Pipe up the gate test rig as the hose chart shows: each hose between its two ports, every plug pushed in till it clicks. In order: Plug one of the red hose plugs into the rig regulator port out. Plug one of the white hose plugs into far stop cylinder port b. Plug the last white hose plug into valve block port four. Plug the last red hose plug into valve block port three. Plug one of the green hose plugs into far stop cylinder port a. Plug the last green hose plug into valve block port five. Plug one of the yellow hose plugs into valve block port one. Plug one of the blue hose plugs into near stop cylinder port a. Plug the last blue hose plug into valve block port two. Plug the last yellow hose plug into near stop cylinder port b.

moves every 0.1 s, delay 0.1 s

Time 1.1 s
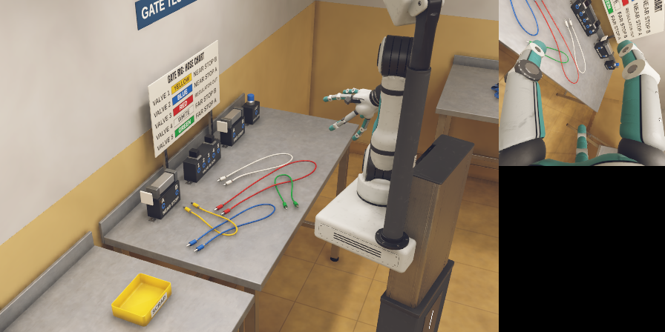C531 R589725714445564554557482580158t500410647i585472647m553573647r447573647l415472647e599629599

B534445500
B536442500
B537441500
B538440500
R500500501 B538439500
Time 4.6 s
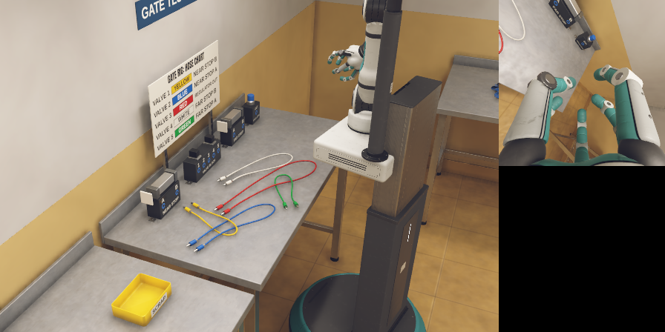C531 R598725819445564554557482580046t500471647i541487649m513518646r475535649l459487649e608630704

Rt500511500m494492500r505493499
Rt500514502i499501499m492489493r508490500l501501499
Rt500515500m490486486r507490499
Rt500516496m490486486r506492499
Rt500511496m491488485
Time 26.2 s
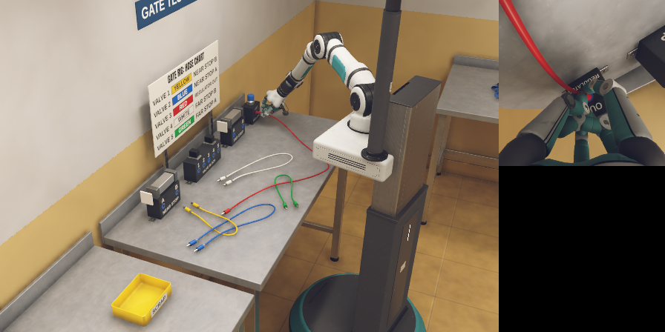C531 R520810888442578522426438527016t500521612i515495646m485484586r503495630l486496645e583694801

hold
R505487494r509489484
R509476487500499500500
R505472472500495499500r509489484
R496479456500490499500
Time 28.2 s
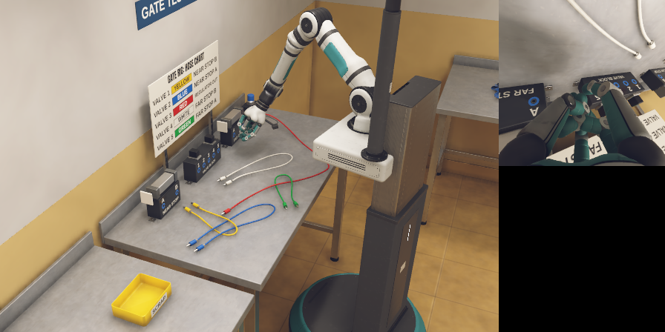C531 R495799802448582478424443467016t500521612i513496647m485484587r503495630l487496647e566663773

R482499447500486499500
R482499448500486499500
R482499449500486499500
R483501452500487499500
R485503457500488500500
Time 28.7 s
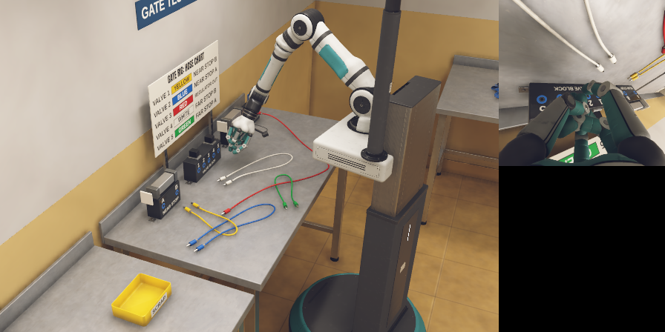C531 R484799771458584466435446447016t500521612i513496647m485484587r503495630l487496647e555661759

R490508470500492500500
R495511483500496500500
R500508493
hold
R502499500
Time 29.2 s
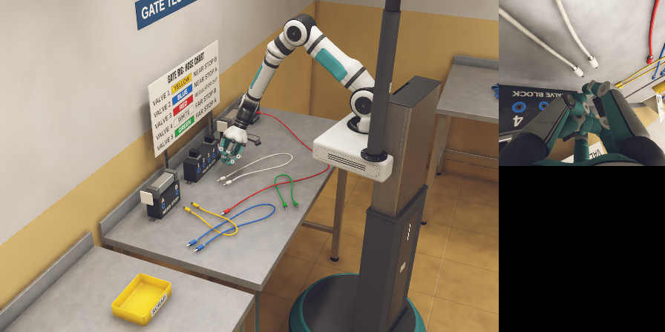C531 R479803759462584462441446440017t500521612i513496647m485484586r503494630l487496647e551664756

hold
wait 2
R502499501
R502499502
hold
hold
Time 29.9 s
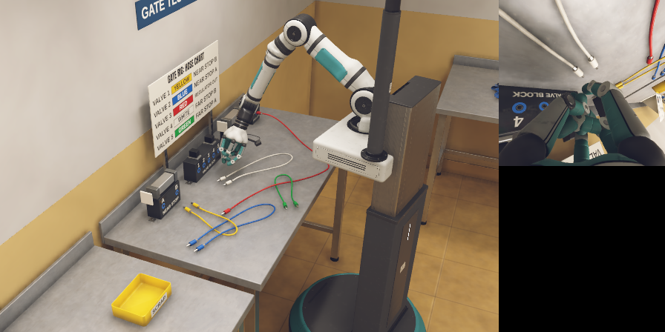C531 R480803759462584462441446440017t500521612i513496647m485484586r503494630l487496647e551664756

hold
hold
R503513498500503500500
R503526496499506501500
R502531496
R500528498
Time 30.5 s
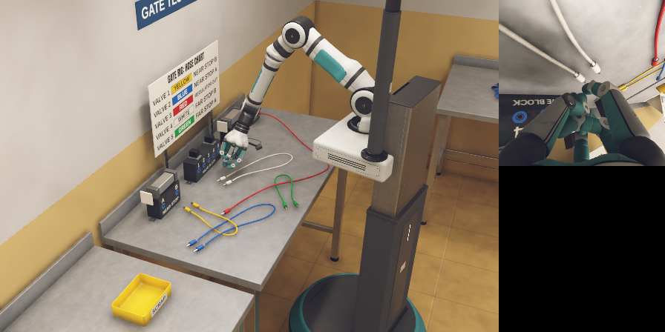C531 R480811758460584463438445444017t500521612i513496647m485484586r503494630l487496647e547670758

R499522499
R499514498
R499507497
R498503498
R500502499l499499500
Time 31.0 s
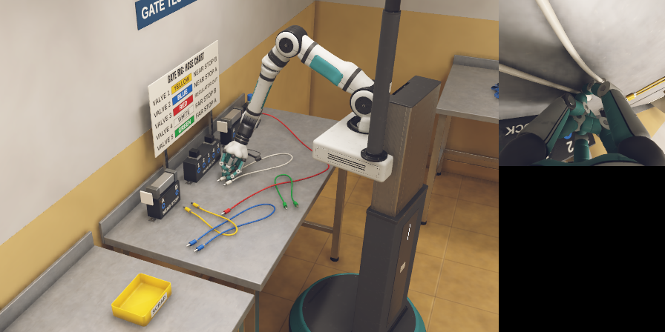C531 R479820757459584463438445444017t500521612i513496646m485484586r503494630l487496646e544676759

R501501499l497498501
Ri502497501l496497501
Ri503496502l495496502
Ri490501496l509501496
Ri482505488l518505488
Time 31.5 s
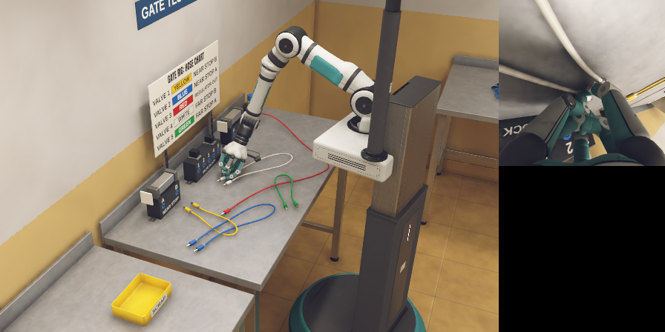C531 R478820757459584463438445444017t500521611i512497646m485484586r503494630l487496646e543676758

hold
Ri485502490l515503490
Ri485499491l514500491
hold
Rr509490484
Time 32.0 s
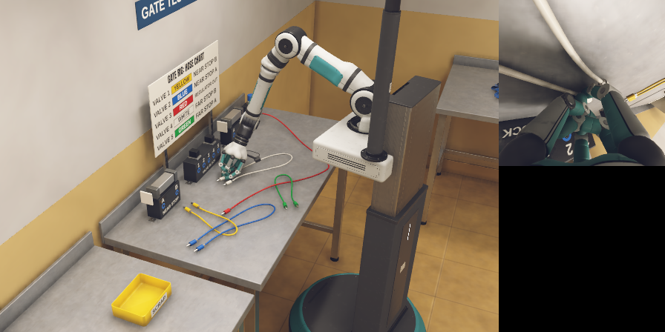C531 R478821757459584463438445444017t500521612i510499644m485484586r503494630l490499644e543676758

Rl514501491
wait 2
R501485500500501500500
R502469501500502500500
R503455503500507500500
R506450508500512500500
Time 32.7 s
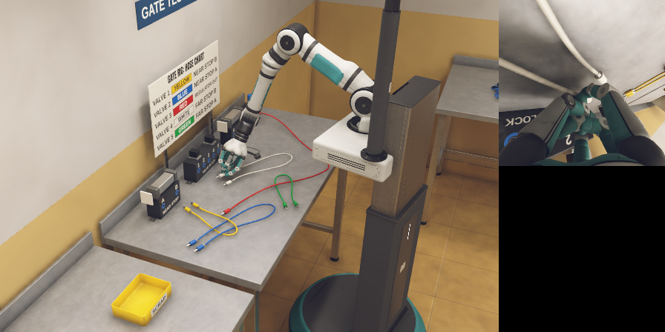C531 R479812757459584464436445446018t500521612i509499644m485484586r503494629l490498644e548667756

R511454520500515500500
R518465533500515500500
R523481543500515500500
R525493548500515500500
R525500549500515500500
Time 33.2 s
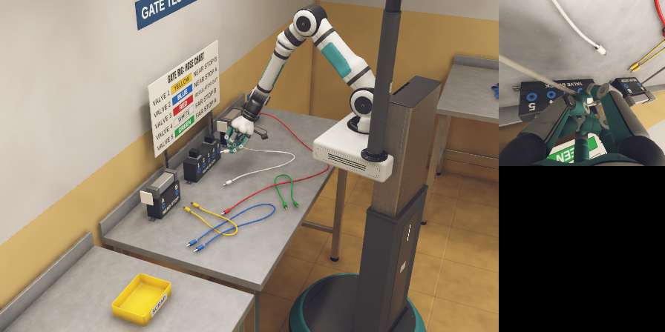C531 R487794773450584477424445465017t500521612i509499644m485484586r503494630l490498644e562654758

R525502549500515500500
R526503549500515500500
R526502549500515500500
R526502549500516500500
R525502549501516500500
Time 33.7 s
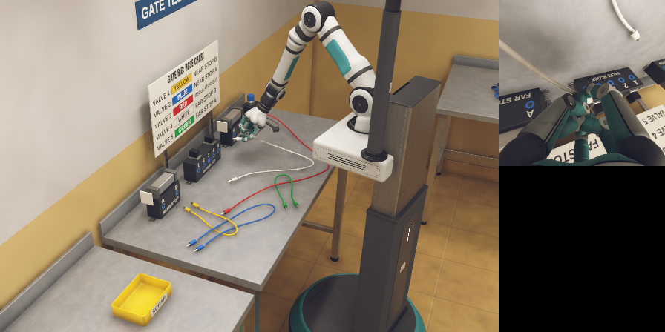C531 R500796800446583491417445488017t500521611i509499644m485484586r503494630l490498644e570656769

R525502549501515499500
R525502549500515499500
R525503549500515500500
R524504549501516500500
R521508549501516500500
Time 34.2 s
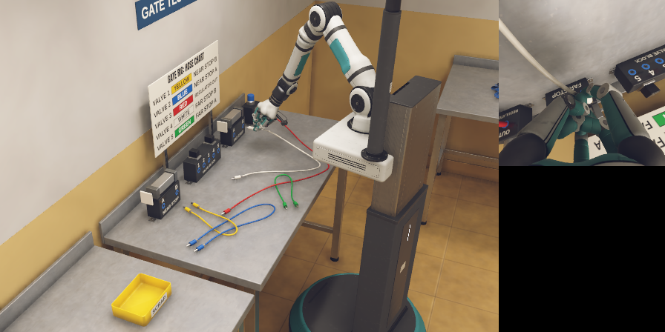C531 R513798827446584507417445512017t500521611i509499644m485484586r503494630l490498644e577659778

R514514547500515500500
R500524535500514500500
R485530521501513500500
R479523512501508499500
R481511507501504500500
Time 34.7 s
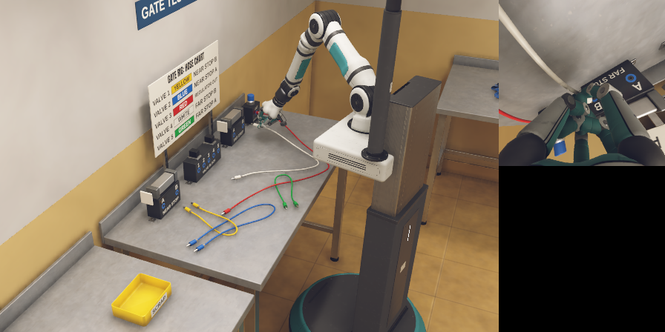C531 R515808846449584520422445531018t500521612i509499644m485484586r503494630l490498644e575670786

R490503503
R497500500
R500499499500500500500
hold
hold
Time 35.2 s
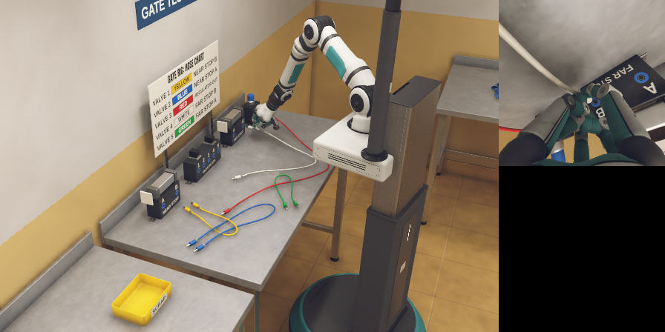C531 R510811849450584522423445534018t500522611i509499644m485484586r503494630l490498644e571674786

hold
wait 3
R500499499
hold
hold
R501499499
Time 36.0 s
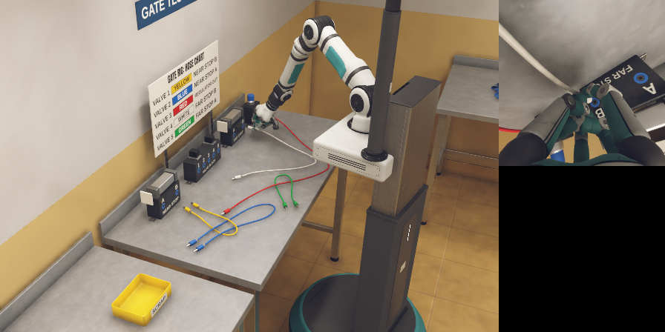C531 R509811848450584522423445534018t500522612i509499644m485484586r503494630l490498644e571674786

R500498499499499498500
R497496501498497496500
R495495502498496495500
R496497502
R496498502
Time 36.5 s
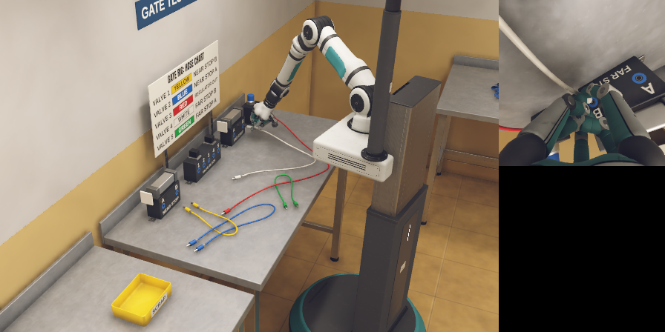C531 R508810849454587518419451532018t500522611i509499644m485484586r503494630l490498644e570674786

R496499501
R496499501
R494499502
R493498503
R493497503501500502500
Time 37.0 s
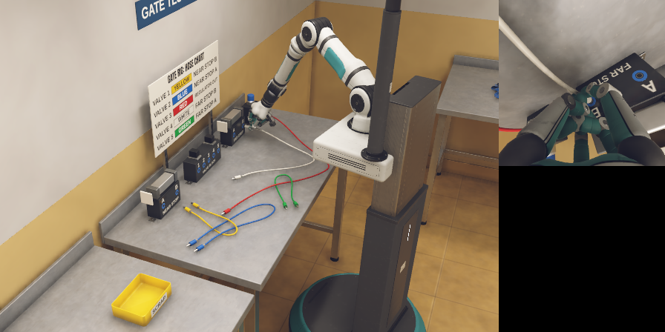C531 R505810850454587518419451532018t500522611i509497644m485484585r503494629l490497644e569675786

R493497503502500504500
R492497503503500506500
R492497503503500508500
R493498503503500508500
R491496504503500507500r509490484l513508491
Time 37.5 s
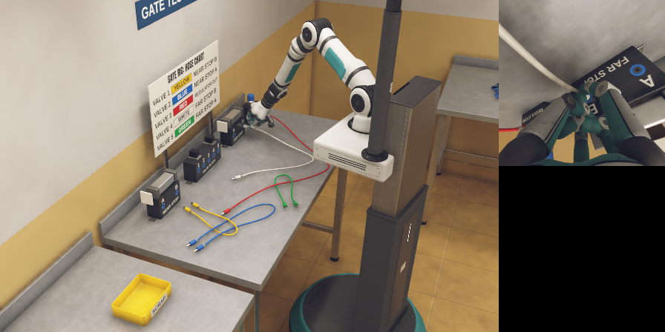C531 R503809851446581521424442530018t500522612i510491645m485484585r503493629l491491644e570677787

R489496505i485508490r509490484
R488496506502500502500i485509490l513510491
R486496506
R484495506
R483495507
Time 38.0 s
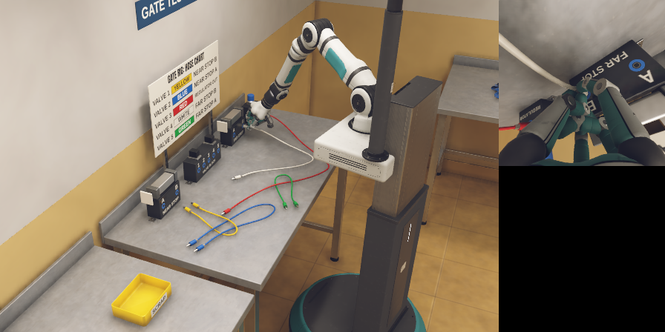C531 R501808852444580522426440530018t500522611i510485645m485484585r503494630l490485644e569677787

R483496507
hold
R487497505
hold
hold
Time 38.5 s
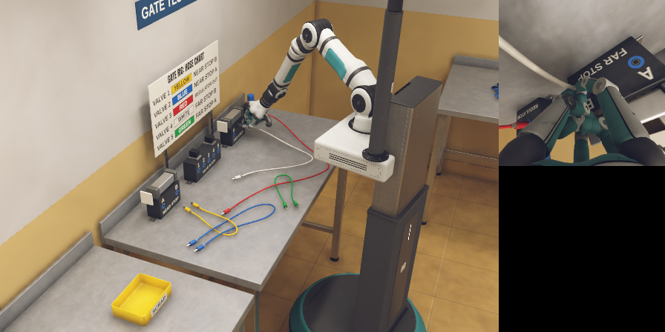C531 R500808853445580522426440530018t500522611i510484645m485484585r503494630l490484644e569677787

R494500502
R501503499
R507505496
R509504495
R507503496
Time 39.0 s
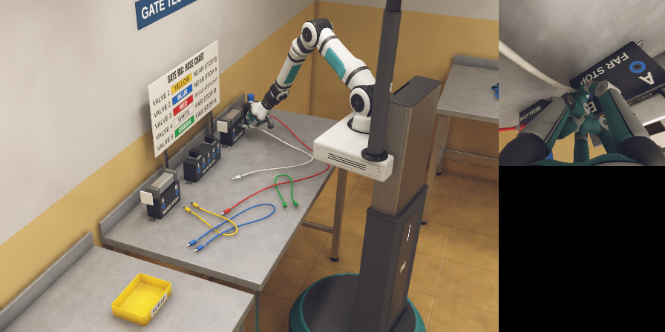C531 R503810851443579523426439529018t500522611i509496644m485484585r503493629l490496644e570677787

R504500497i486502491l514502492
Ri486499492l514499492
hold
Ri503498499l497499499
Ri509497500l491498500
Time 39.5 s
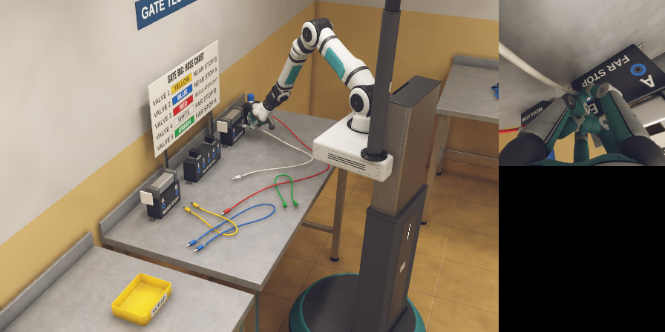C531 R503810851443579523427438529018t500522611i509498644m485484585r503493629l490498644e570677787

Ri509497500l491498500
Ri508498500l491497500
Ri501500502l500499502
Ri497501502l505500502
Ri495501502l508501501
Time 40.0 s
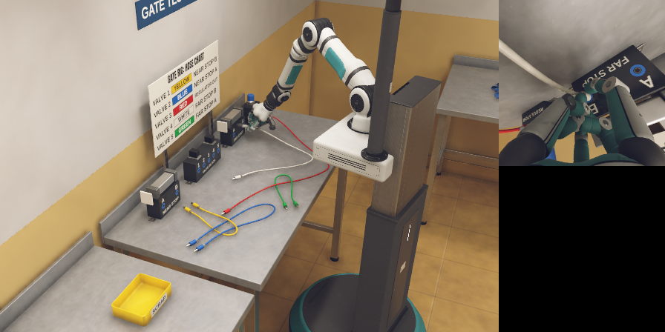C531 R504810851443579523427439529018t500522611i518495645m485484585r503494630l481495645e571676787

Rl504500501
Rl502500501
hold
hold
R506488495
R511477489500499500500r509490483
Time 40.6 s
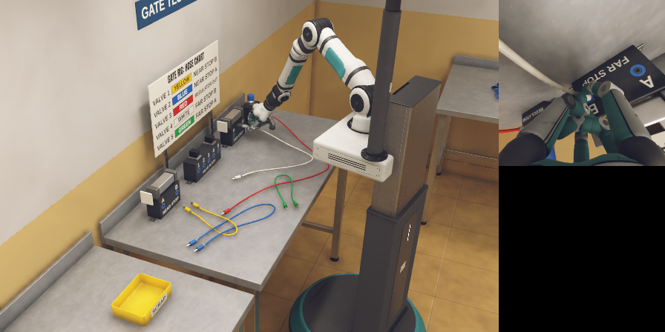C531 R504810851443579523427439529019t500522612i514496646m485484585r503493629l486496646e571675787

R510474477500494500500
R506479465499487499500r509490483
R500487459499484499500
R497493457500482499500
R495497456500481499500
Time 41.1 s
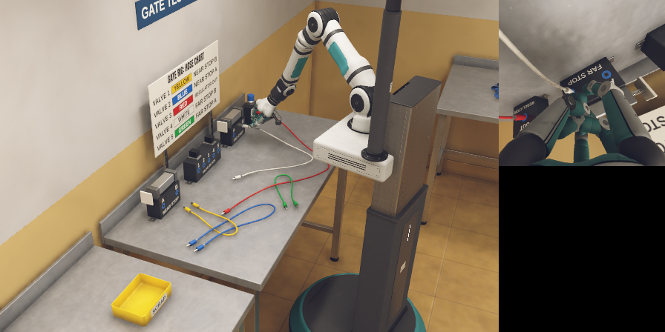C531 R507800837441580514422439518018t500522611i514496646m485484585r503494629l486496646e574665781

R494498456499481499500
R494499457499482499500
R494499457500482499500
R494499457500482499500
R494499456500481498500
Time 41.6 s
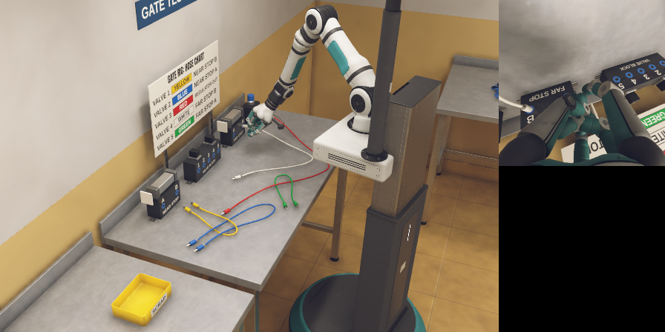C531 R503799811442581492420441487018t500522611i514496646m485484585r503494629l486496646e571660774

R494499457500481498500
R494498456500482499500
R494498457500482499500
R494499457500482499500
R494500457500482499500
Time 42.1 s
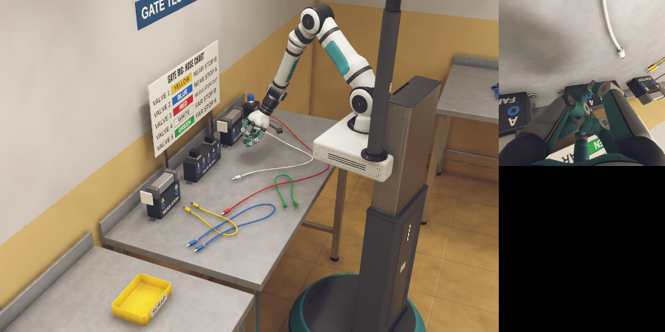C531 R500799789449583475426444463018t500522611i514496646m485484585r503493629l486496646e566658768

R494500457500482499500
R494501460500483499500
R495503464500485500500
R497508475500489500500
R499511485500494500500
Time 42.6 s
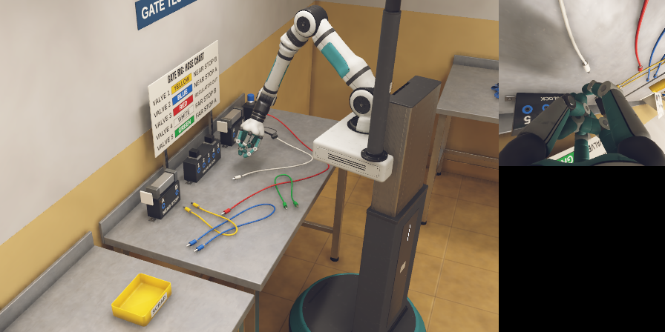C531 R496800765462584461442445440019t500522611i514496646m484484585r503493629l486496646e559659760

R500507494
hold
R502499501500500500500
hold
hold
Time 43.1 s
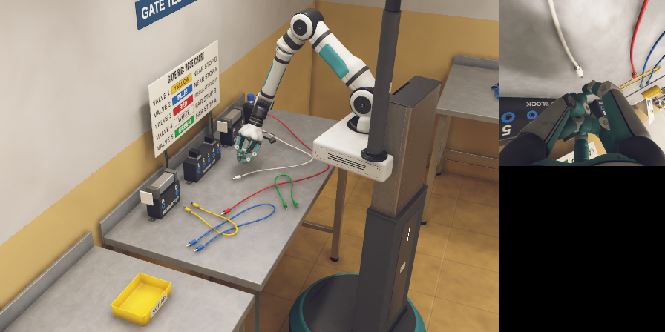C531 R496803763464584460444446438018t500522611i514496646m485484585r503494629l486496646e557660760

hold
hold
hold
R502499501
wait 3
R502504497500505500500
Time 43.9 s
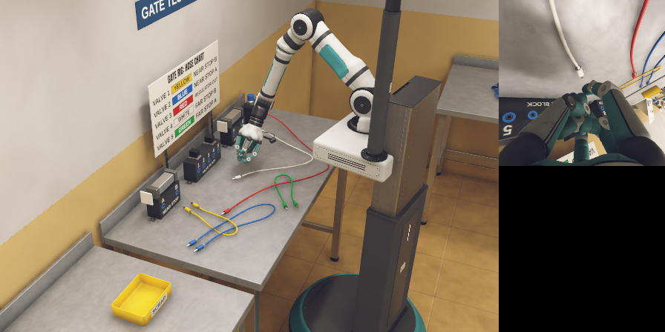C531 R496803763464584460444446438019t500522611i514496646m484484585r503494629l486496646e557660761

R503509495500510500500
R503511495500513501500
R503510495500513501500
R503510495500513500500
R503511495500512500500
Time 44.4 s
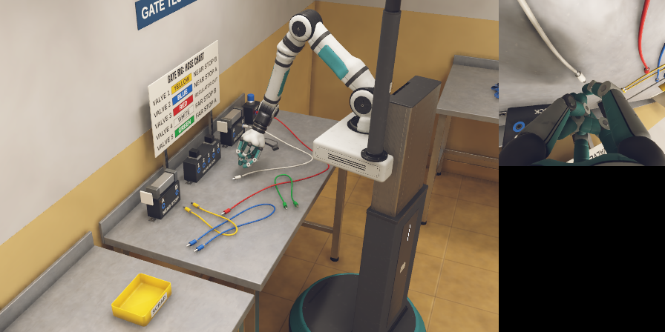C531 R496808761456584467433445450018t500522611i514496646m485484585r503494629l486496646e556661760

R502518496500508500500
R501524498
R499521499
R498514498
R498508498
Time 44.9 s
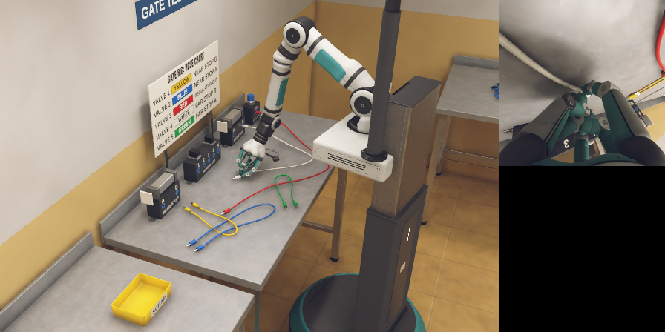C531 R496818759454584471428445457019t500522611i514496646m484483585r503494629l486496646e551668761

R498504498
hold
Ri501499501l499499501
Ri501498502l498498502
Ri502497503l497497503
Ri491501498l511502497
Ri481505488l519505488
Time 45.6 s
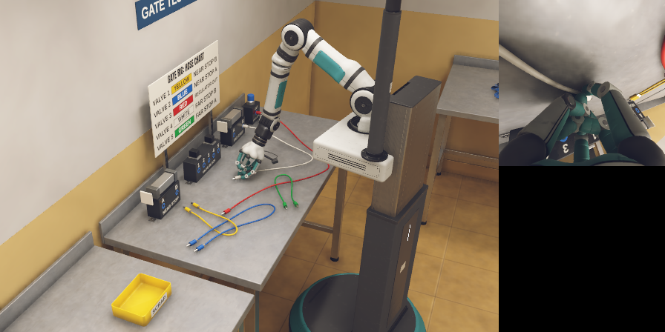C531 R495820759453584471428445457019t500522611i512497646m484483584r503493629l487496646e549670761

Ri483504488l517504488
R501500500i485502489l515502489
Ri485500490l515500490
hold
hold
